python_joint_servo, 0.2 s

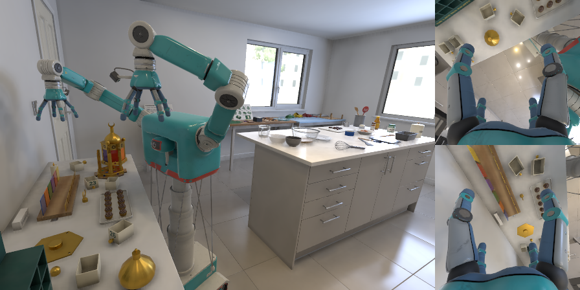R joints 117 66 -83 78 -63 108 130, 478 -292 407, -1 0 -100, 0 100 0, 126, tips 0 -73 123, 72 0 123, 0 72 123, -72 0 123. L joints 138 77 -96 88 -50 114 -47, 379 320 482, 0 0 -100, 0 -100 0, 126, tips 0 73 123, 73 0 123, 0 -73 123, -73 0 123. Torso joints 416. Base. Camera 720 914 577, -72 -64 -27, -68 74 4
right.servo_j([2.039, 1.148, -1.441, 1.365, -1.096, 1.890, 2.277])
right.gripper.move(0.126)
right.move_thumb(0.000, -0.073, 0.123)
right.move_index(0.072, 0.000, 0.123)
right.move_middle(0.000, 0.072, 0.123)
right.move_ring(-0.072, 0.000, 0.123)
left.servo_j([2.408, 1.347, -1.668, 1.537, -0.877, 1.982, -0.826])
left.gripper.move(0.126)
left.move_thumb(0.000, 0.073, 0.123)
left.move_index(0.073, 0.000, 0.123)
left.move_middle(0.000, -0.073, 0.123)
left.move_ring(-0.073, 0.000, 0.123)
torso.move(0.416)
base.move(0.000, 0.000, 0.000)

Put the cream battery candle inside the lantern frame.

right.servo_j([2.040, 1.156, -1.439, 1.375, -1.094, 1.889, 2.280])
left.servo_j([2.408, 1.345, -1.668, 1.539, -0.876, 1.980, -0.824])
base.move(0.000, 0.000, -0.001)
